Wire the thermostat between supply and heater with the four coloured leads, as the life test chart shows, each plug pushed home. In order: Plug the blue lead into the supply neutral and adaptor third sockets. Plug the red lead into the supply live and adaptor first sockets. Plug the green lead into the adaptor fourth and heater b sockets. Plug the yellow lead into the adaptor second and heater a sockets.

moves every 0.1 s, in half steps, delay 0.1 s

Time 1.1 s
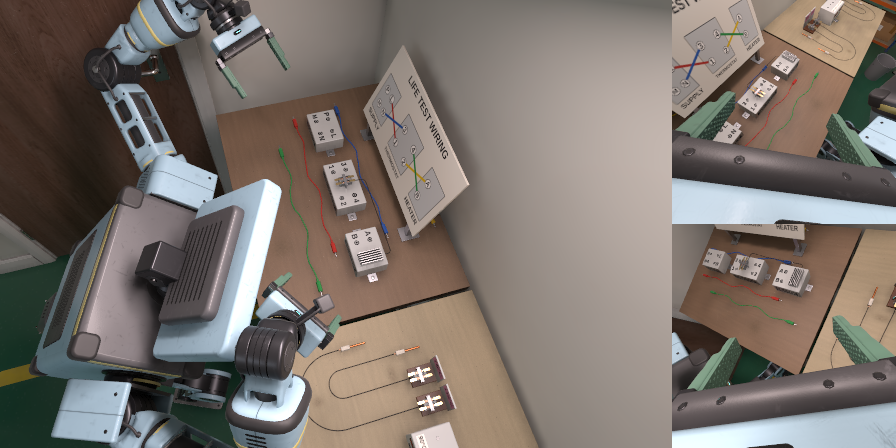C565 R499717316527575560578519441110e481735232 L471709436556559442425507434110e377720452

hold
R500496500 L500496500e503504507
R498484501e495482498 L498486501e508506519
R496470502e490468497 L496472502e511500526
R496460500e490458497 L498460501e513490527
R499452498499500498500e488452498 L497452499e516480524
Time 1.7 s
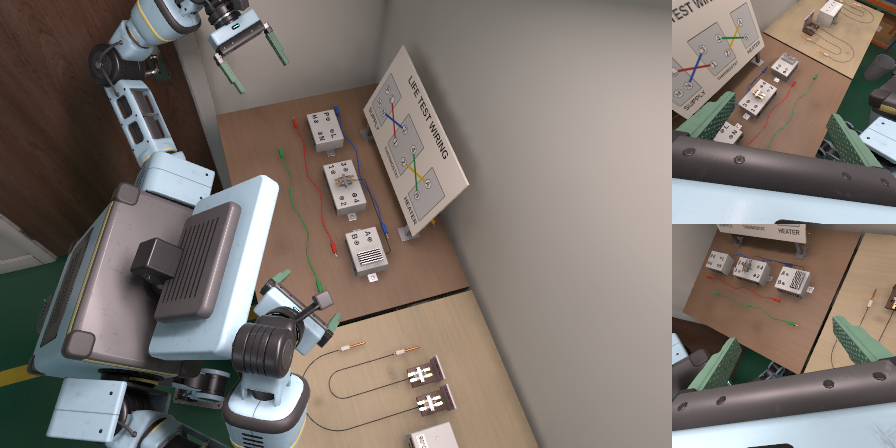C565 R498712316527575560578519441110e480731232 L470704436556559442425508434110e379720455

R502446499e488448503 L499448498500500500500e518474518
R500454500e492456501 L500456500e512476514
R498462501e493462499 L501462502e510476513
R500464500e493462499 L500462500e509474511
R502462499e493460499 L502460499e509472511
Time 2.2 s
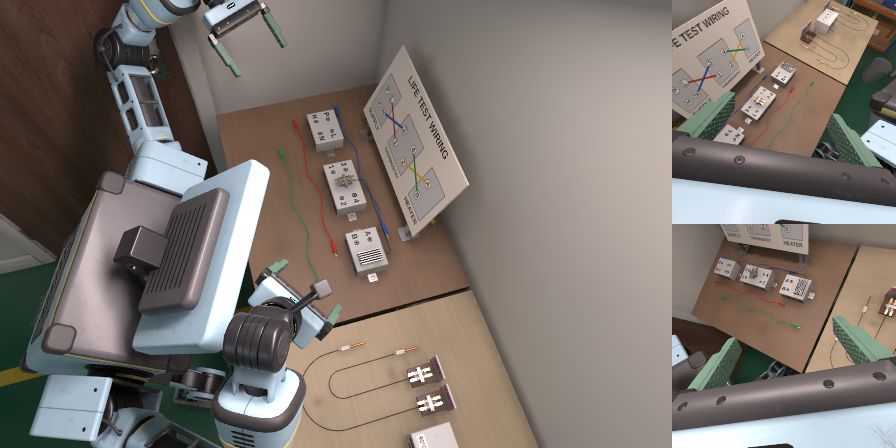C565 R498699316528575560578518441110e477718232 L470692436556559442425508434110e383714460

R502458499e493458499 L502458499e509470511
R500456500e491456499 L500458500e509470511
R500460500e493458499 L500460500e509472511
R500460500e493458499 L501458502e511470511
R502460499e491458499 L503460501e513472512
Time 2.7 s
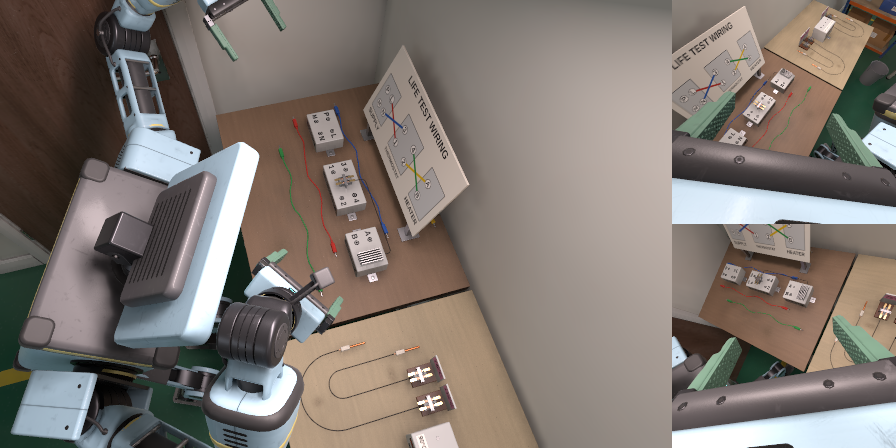C565 R498688316528575560578519441110e475706232 L470680436556559442425508434110e386705463

R504468498501500502500e492464497 L502468499e514478514
R504482500e495476493 L504480498e512488514
R503496501 L504494500e511500511
Le509504505
L500500500
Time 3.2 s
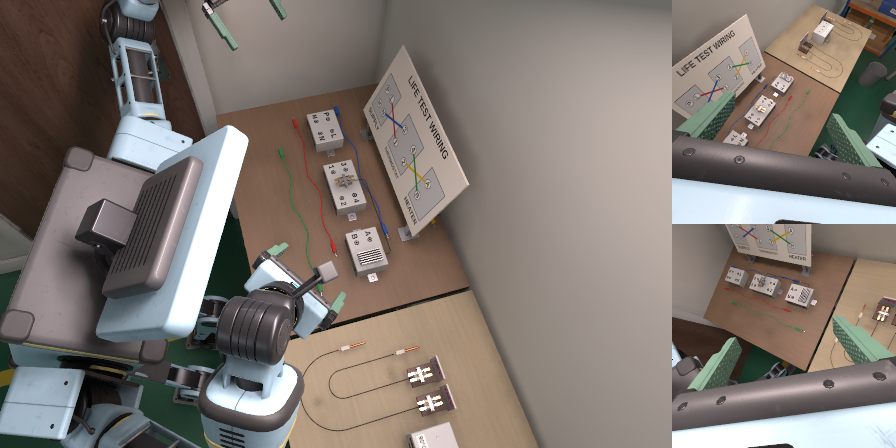C565 R499682316527575560578520441110e474698231 L471675436556559442425507434110e389700467

hold
hold
R500512478494498496497 L495508504504500500497
R501528454485494491492 L492520507512500502492
R500544431479490487500 L486532508518502501500
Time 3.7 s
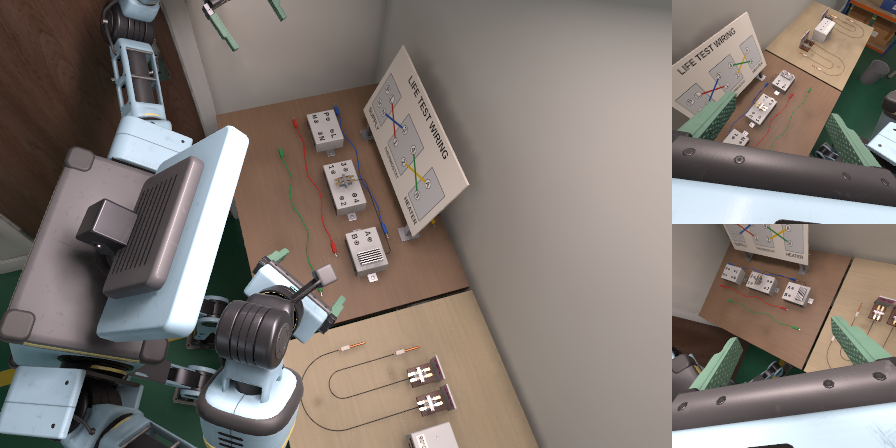C565 R499684313528576558579516441102e473699230 L470676437556561444425509435102e389701467

R498558415472488485494e473526438 L483540511522504502494
R494566405468484485500e457516427 L482544514522504502500
R487568404466482486494e447514422 L479548517523502504494
R480570404466482490500e442514426 L477548518523504504500
R474572405465482493494e437514431 L477548518523504504494
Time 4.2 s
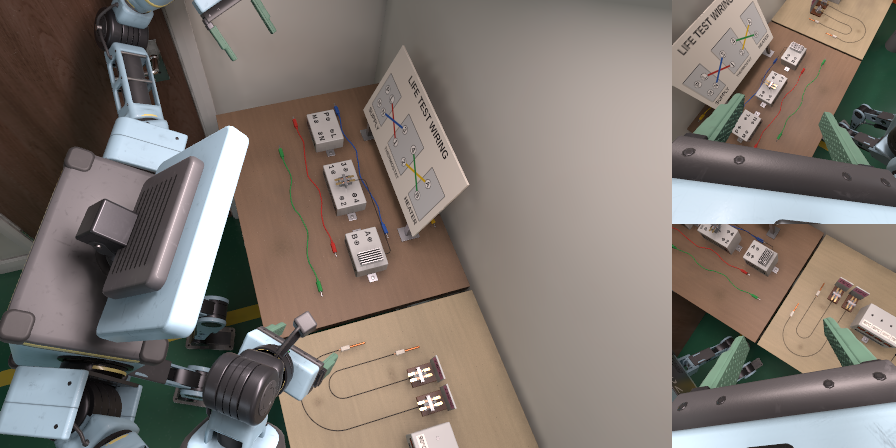C565 R498701288533585540587489453090e464705212 L465688440553572456423521440090e385705466

R469572407464482497500e441518440 L478548520522504506500
R463570409463480500494e434512443 L477546518522506506494
R455572410464478502500e431516448 L476548516521508504500
R450568415465478505494e438526454 L476546516519506505494
R447562422469478508500e444526464 L476542516517506506500
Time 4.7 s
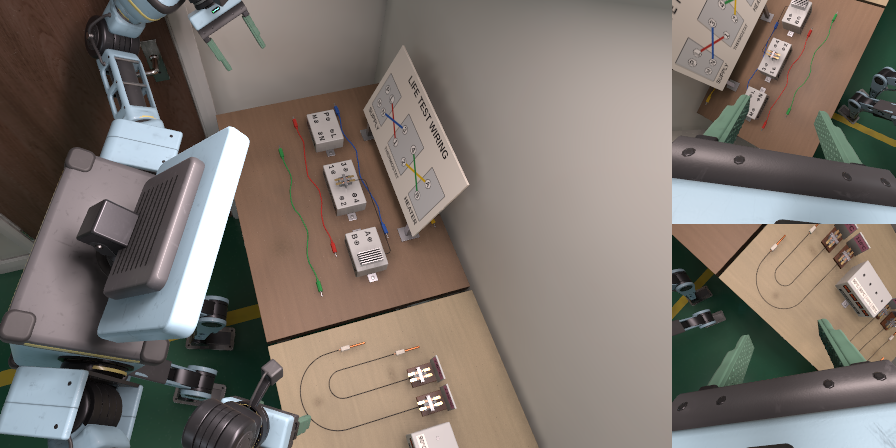C565 R486723260528595513595475480072e443711192 L458702446548583470418529450072e376711464

R449556432471480509500e447520470 L480540515516506507500
R457544448478484509500 L485532510513506505500
R468528463484488509500 L488522507508504503500
R484516481491494506500 L493512503
R496504495496500502497 L498502501503500501497
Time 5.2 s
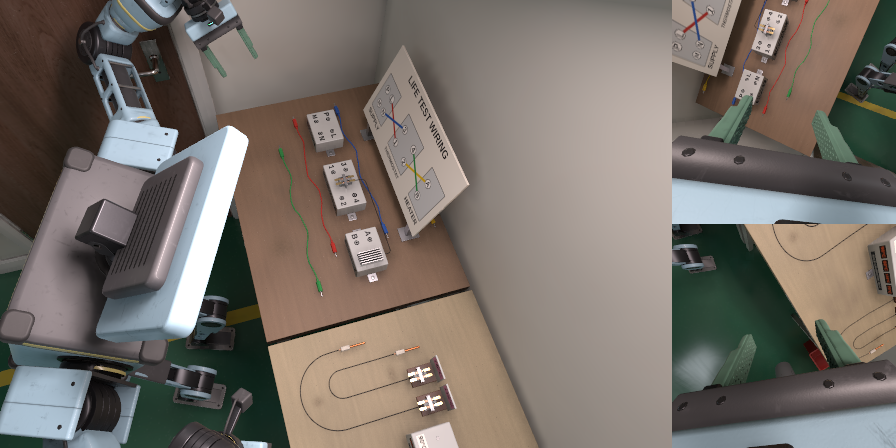C565 R476733247521598500598479497072e433715187 L454710448543587476415531457072e373713463

R501500502500500500497 L502500499503500501497
R501498502500500500500 L502500499500500500500
hold
hold
R500500500
hold
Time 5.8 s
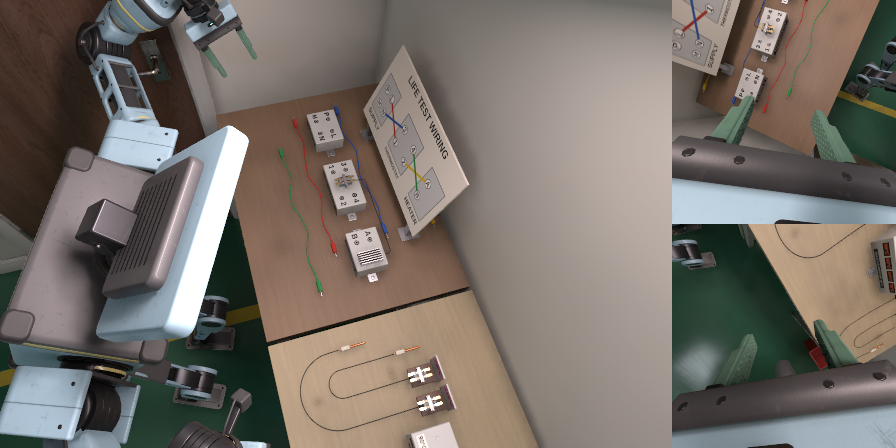C565 R476733247521598499598479497069e432715187 L454710448543587477415531457069e372713463

hold
B500500503
B501499511
B501498522
L500500500 B502496534
B503495545
B503495555
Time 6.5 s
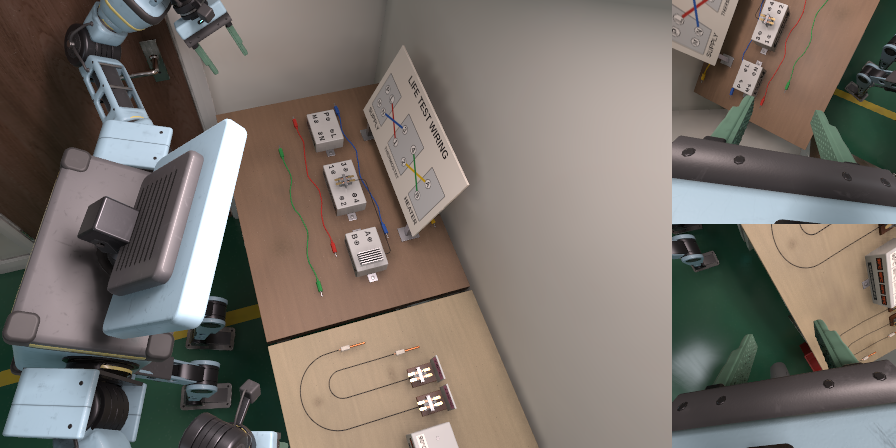C565 R481733252521598500598479503069e442716189 L447710451545587479418531452069e364713460

B503494562
B504493568
B504493573
B504493576
B505493576
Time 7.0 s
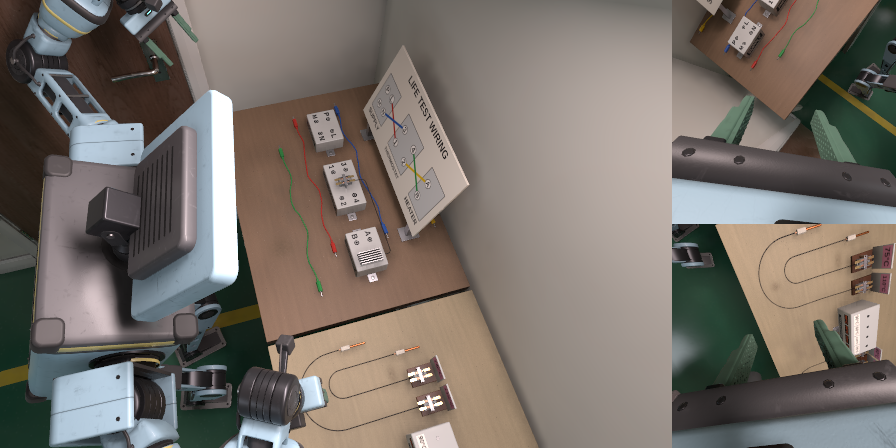C565 R499733273520598505594479527069e476716202 L417710458548587491432531433069e335713447

B505493574
B504493571
B504493567
B503494560
B503495552
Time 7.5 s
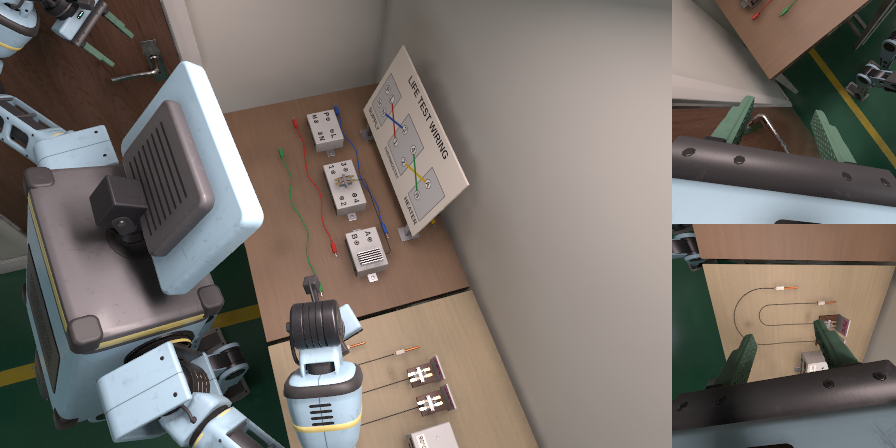C565 R513734302518598510583479552069e510716227 L382710456549587505453531417069e306713423

B502496542
B502497532
B501498520
B500499508
hold
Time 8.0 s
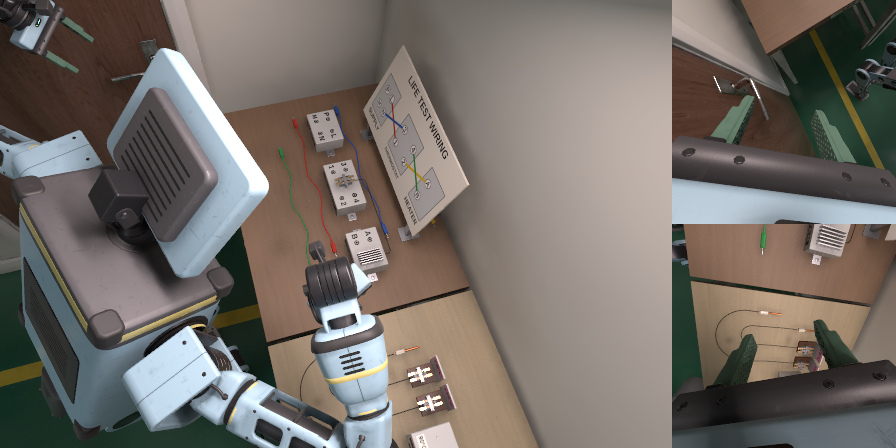C565 R516734318516598513574479564069e525715244 L365710452548587512466531411069e294713407

hold
hold
hold
R502504499503504503500 L510508498507508491500
R503506497507506506495 L522518495514516481494
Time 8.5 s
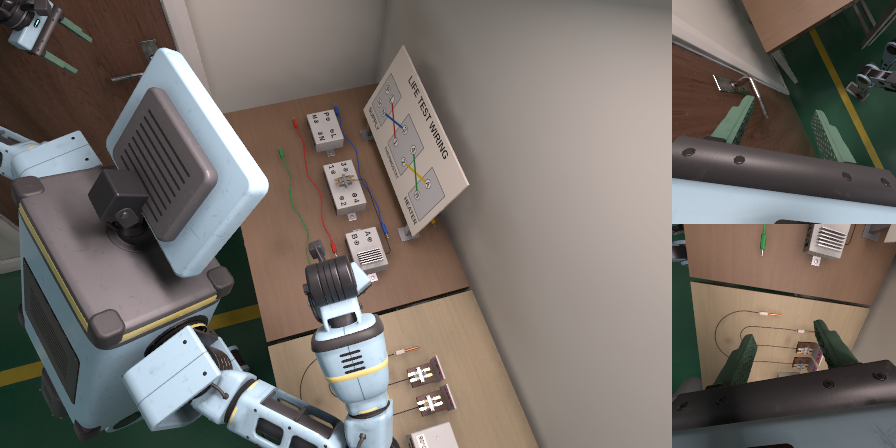C565 R516733318516598513574479564069e525716244 L364710452548587512466531411069e294713407

R504508494511510506500 L534526493518522471500
R508512493515512509494 L543532493524528464494
R508514493515514511500 L546534492527532461500
R510516492518516512494 L548536491526534459495
R510518492519518516500 L548536491528536458500
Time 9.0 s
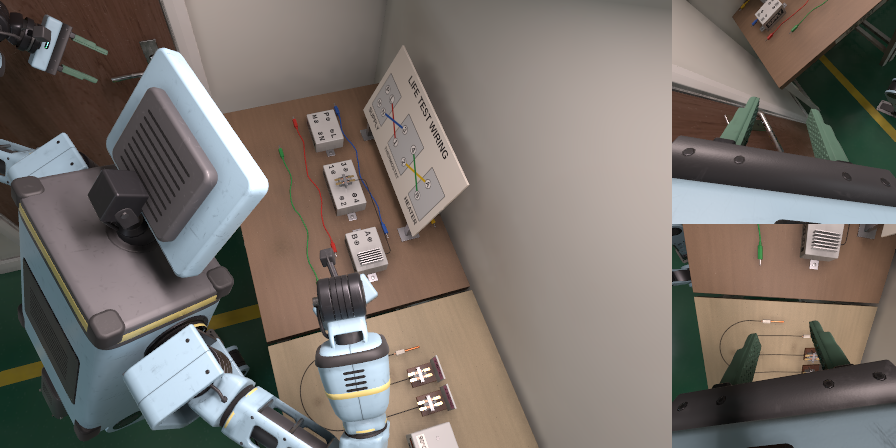C565 R518736317510597522582479554059e520719236 L374717450573567513460557428058e292731402

R511518491521520515494 L550538490529536460495
R511518491521520515500 L566540493530536462500
R511518491521518515494 L585542496530536468495
R511518491521518515500 L600542501529532482500e520510548
R511518491521520515495 L612538504526526496500e512454571
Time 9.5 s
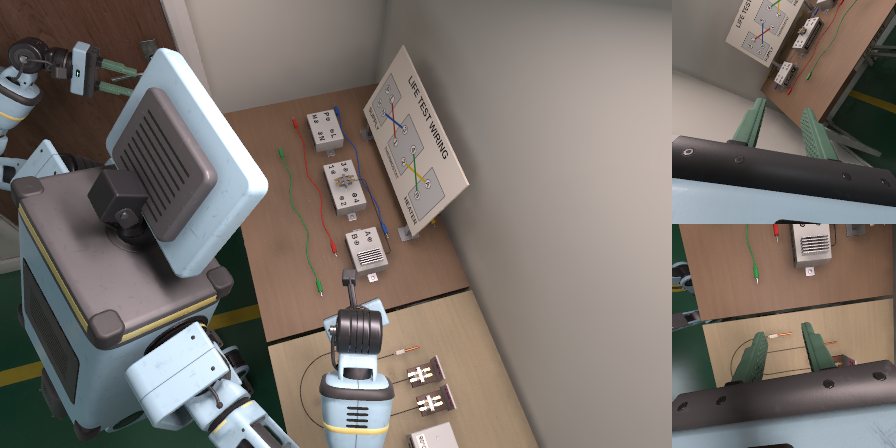C565 R521741314502592540592483534041e509722222 L392728448594534498468587462043e297753402

R511518491521520515500 L619532510520516511500e521424599
R511518491521518515495 L620526514516508524497e542416619
R510516492521518513500 L622520517512502534500e566412631
R510516492518516512497 L620516520510496539500e596412634
R509514494515512511500 L617512522509490544500
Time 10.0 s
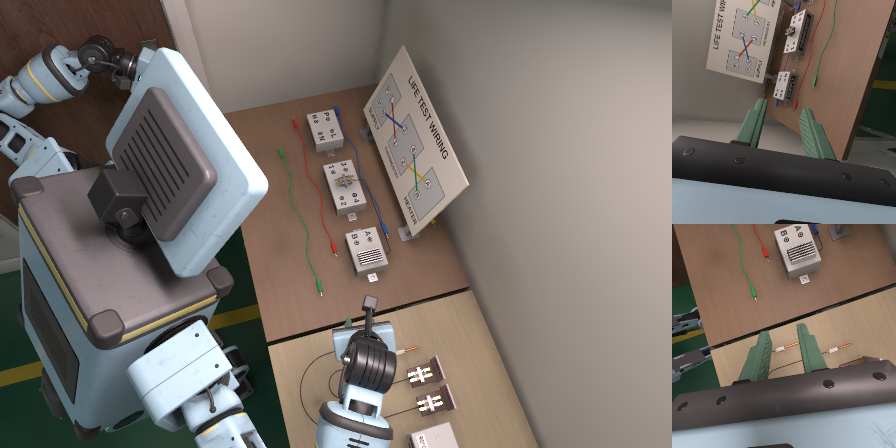C565 R524746312498582558599492514031e496721211 L424736450588546490453587483040e307735430

R507510495513510510500 L612508521506488547500
R505508496509510507500 L610504522506486547500
R505508496507508506500 L611504524506484547500e675428569
L611506524506484547500e680426543
R501500497503500501497 L612510526506484547500
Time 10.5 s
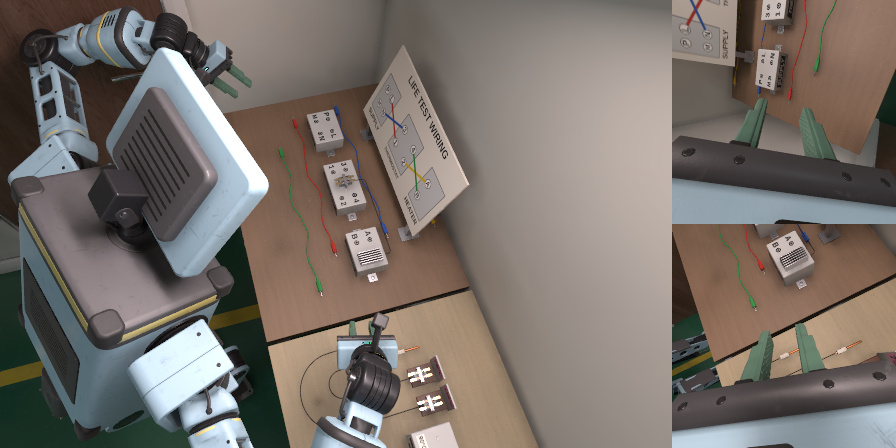C565 R525749311498575566600500503028e490721207 L454739456561579501422560483040e347714458

L612518530507484543500
R500500500 L609526535509486537496
L604536542510486530500
L597544547510488524496
L588556553510490515500e623512457
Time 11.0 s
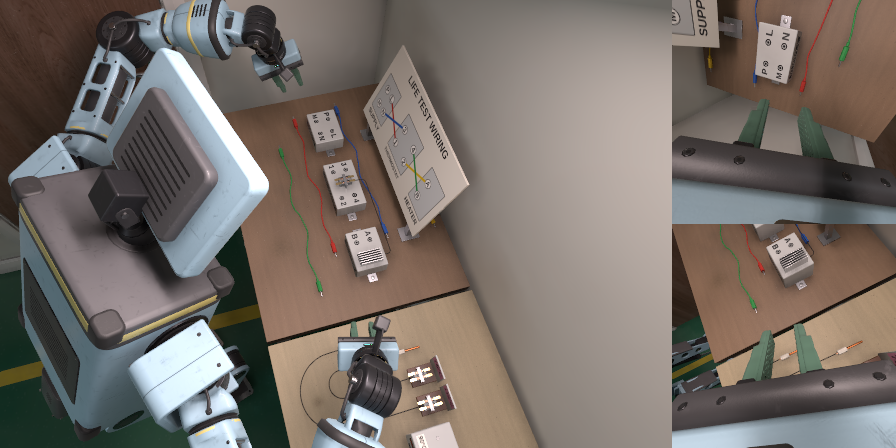C565 R526749311498574567600500503025e489721207 L484745466527596513408529475036e394703457

L582570559513492505496
L574578565514494498500
L568584565514496497500
L554586554511496495500
L539588538509496496500
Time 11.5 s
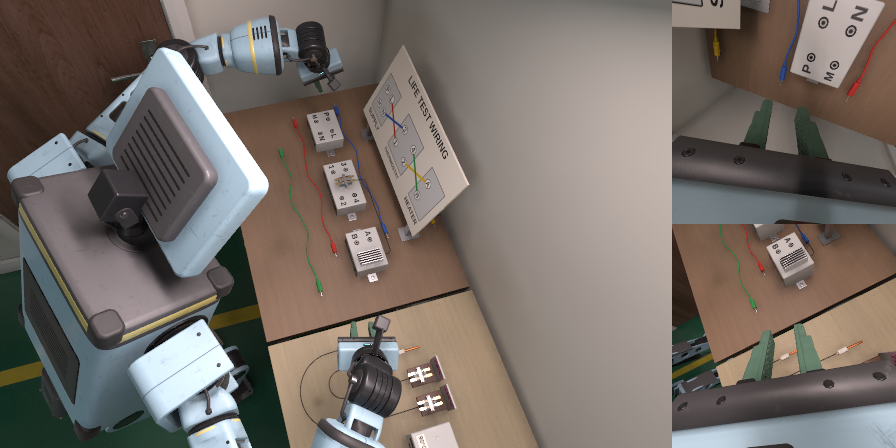C565 R525749311498574567600500503025e489721207 L506763482520595525408526473028e422712445

L522580523
L508568510
L501544502
L498518501
hold
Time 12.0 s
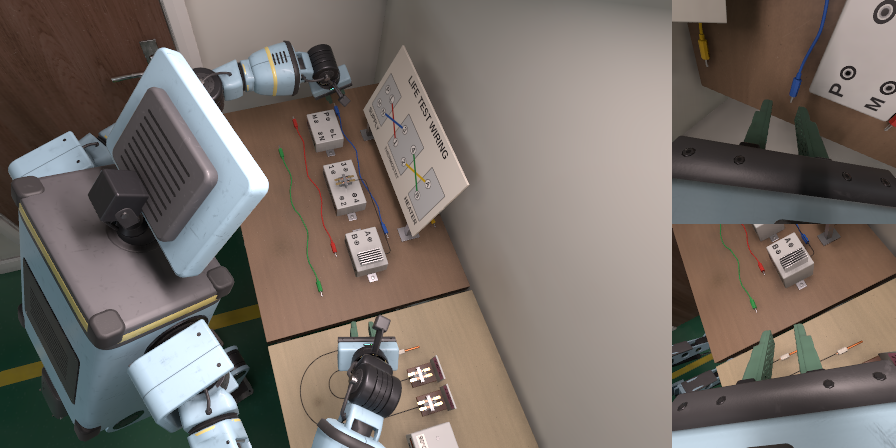C565 R525749311498574567600500503025e489721207 L512781488521593530408529472028e431724439

hold
L501526502500498500500
L502548504499496503500
L502550504499496503500
L501538502
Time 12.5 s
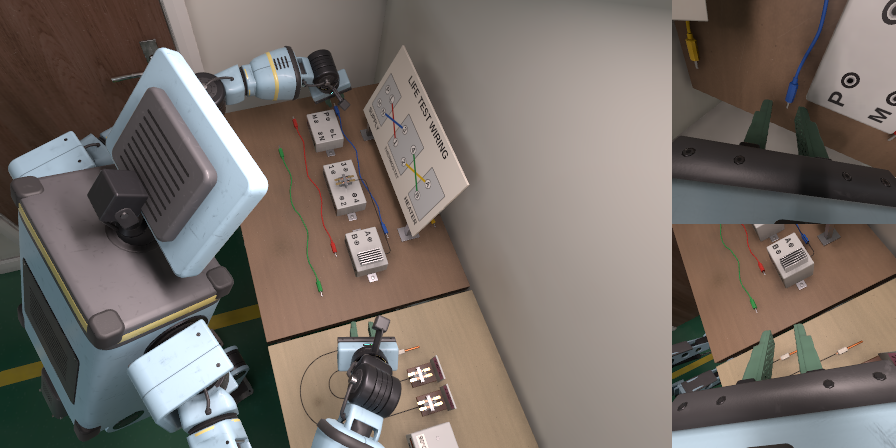C565 R525749311498574567600500503025e489721207 L512787488519593530409528471028e433727436

L498528501
L498520501500500500472
L501514502
hold
hold
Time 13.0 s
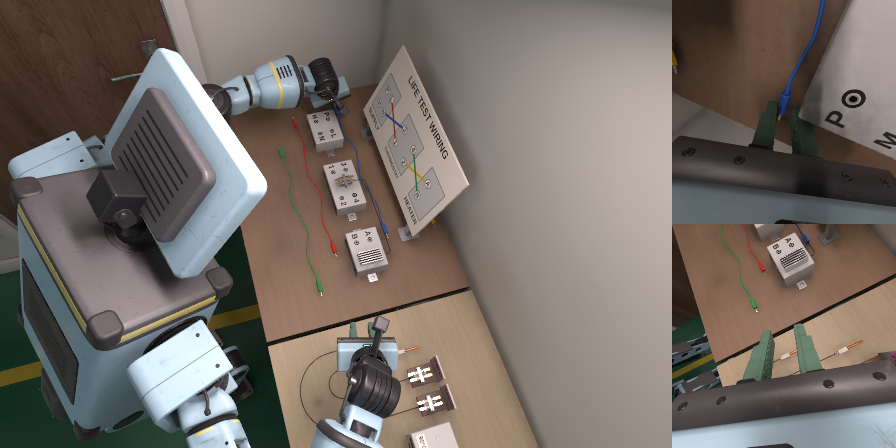C565 R525749310498574567600500503025e489721207 L511793488519594530409528470011e435732433

L504504500500500500500
L505482502
L509452501
L510414494498496494500
L512392482496494491500
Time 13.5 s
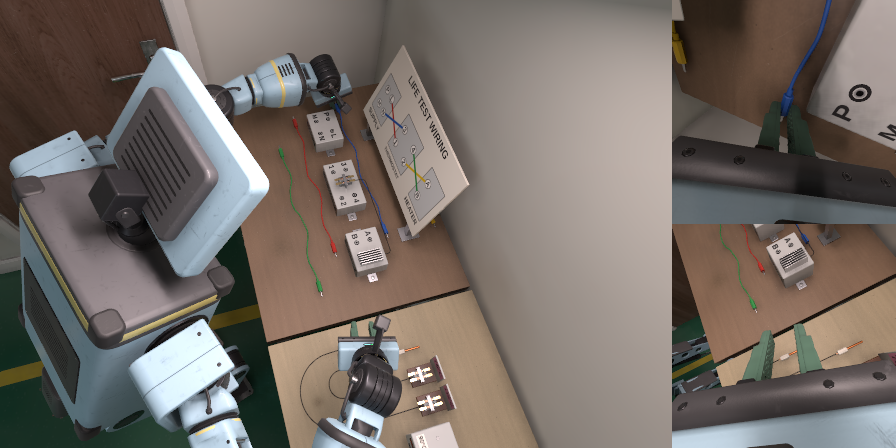C565 R526749311497574567600500503025e489721207 L513788489519594530409528470010e437729432

L515382474494492485500
L521382468491490482500
L524380462490488480500
L525382460490488480500
L523382460491486478500
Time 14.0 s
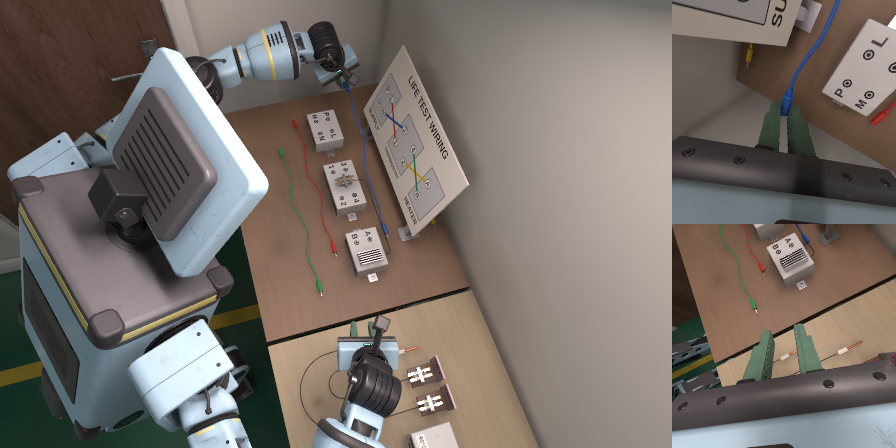C565 R525749311497574567600500503025e489721207 L518756481530592526417538460010e430712438

L525384460491488478500
L527386450491490478500
L529392439491492478500
L531400427491494478500
L533412415491496478500
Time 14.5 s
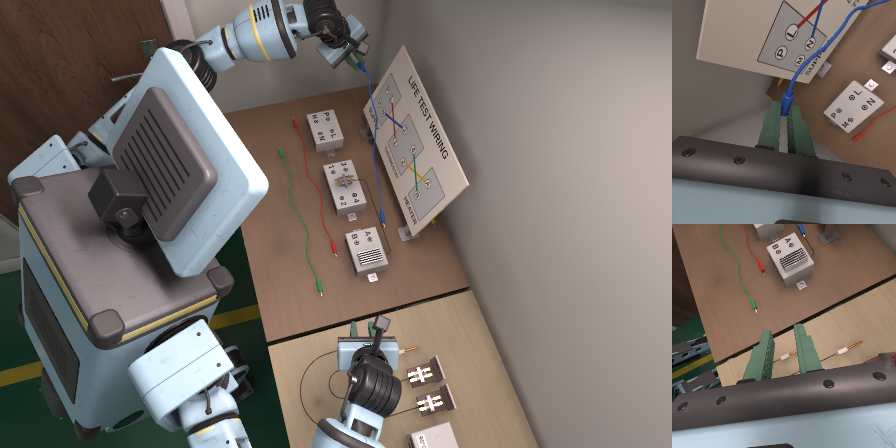C565 R525749311497574567600500503025e489721207 L525724468546586522431550448010e429698434

L535424406491500478500
L536436397491502478500
L535446389494504479500e494472485
L535454384494506479500e497472482
L535458384494508479500e506478478
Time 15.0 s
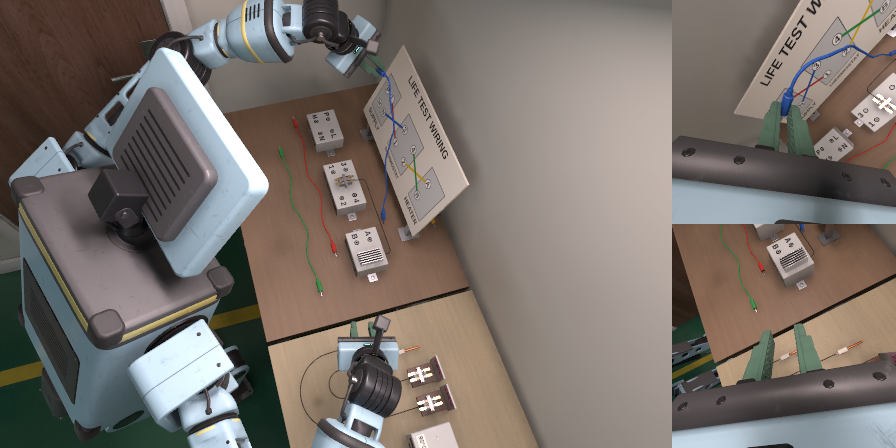C565 R525749311497574567600500503025e489721207 L534704441563576516442559443010e428689430

L533456385492508480500e511484474
L523444387489510483500
L509432395481512486500
L482416414469516493500
L456410434460522501500
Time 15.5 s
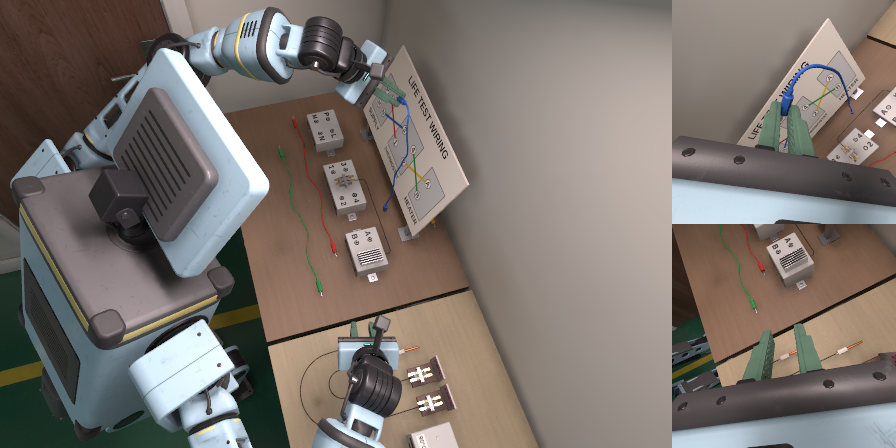C565 R526749311497574567600500503025e489721207 L541687407576565499447560440010e430682421

L432420435458528513500
L416444426462532524500
L409478414472536531500
L408506406480536536500
L410526405485536538500
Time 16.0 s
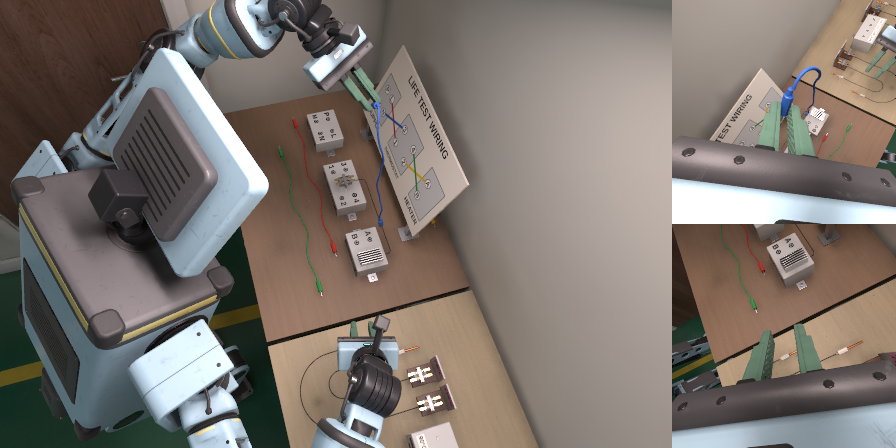C565 R525749311498574567600500503025e489721207 L523672389561569461426531441010e428679420

L411536409489536537500
L407548421490534534500
L403558438489532532500
L404574466492526527500e488548557
L405586489494522522500e477556570
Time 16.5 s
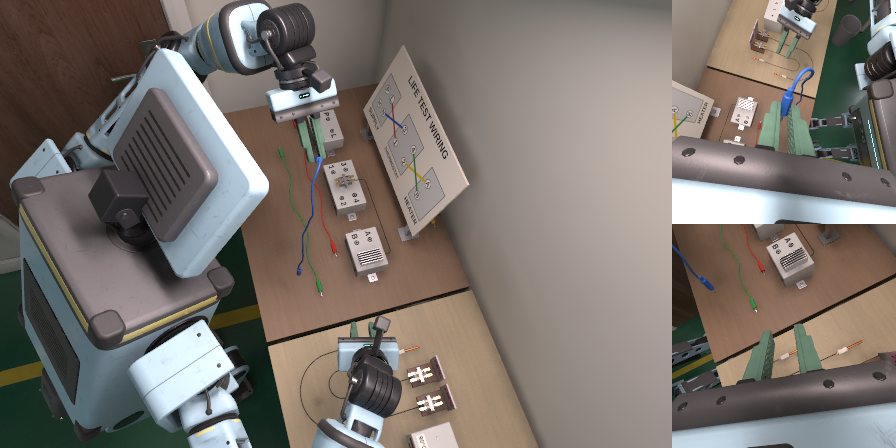C565 R525749310497574567600500503025e489721207 L497682365520577439406498466010e429684425

L411592515499518520500e470560570
L422596536507516517500e465558564
L436598556514512514500e462546554
L448594575522510512500
L460588592530508509500
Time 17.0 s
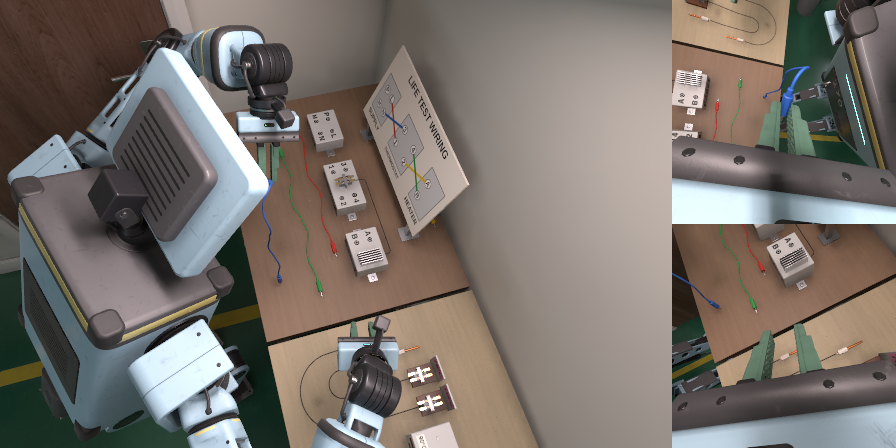C565 R525749311497574567600500503025e489721207 L475706370498580440403483481010e420699442

L472582600533506508500
L477580602535506507500
L478578604537506506500e464508523
L478578604537506506500e458490519
L479576603537506506500e454474514
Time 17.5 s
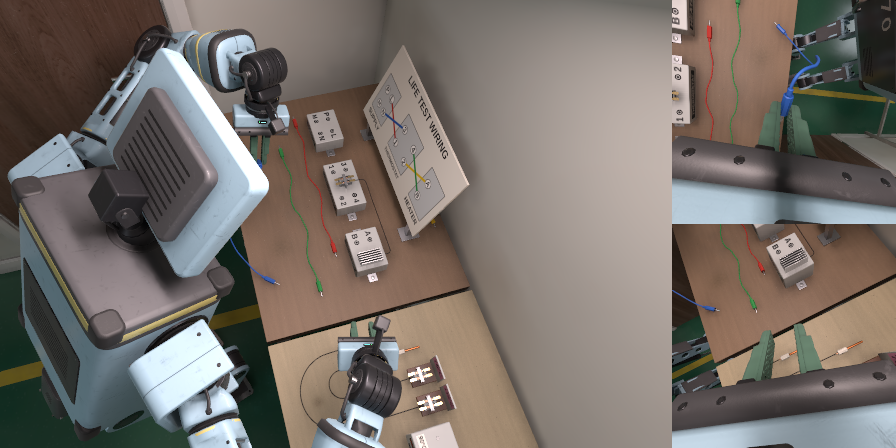C565 R526749311498574567600500503025e489721207 L466729397488594467404482481010e410705451

L479576603537504506500e460486514
L479574603536504505500e463486511
L480578599534504504500e466496512
L479578593533502502500
L481582581530502499500
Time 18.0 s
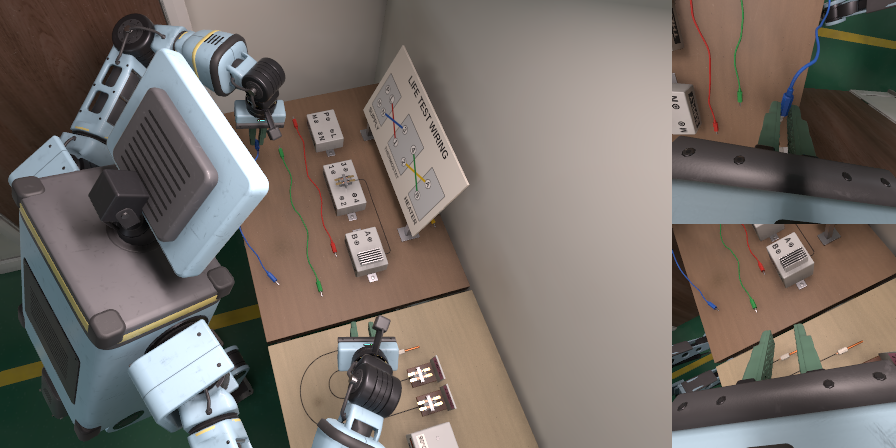C565 R525749311497574567600500503025e489721207 L460751426482598501404483480010e399701455

L484590567524500495500
L485596547517496489500
L485598532512494482500e466542518
L487596521509492479500e463546515
L490588513505492481500e469552513
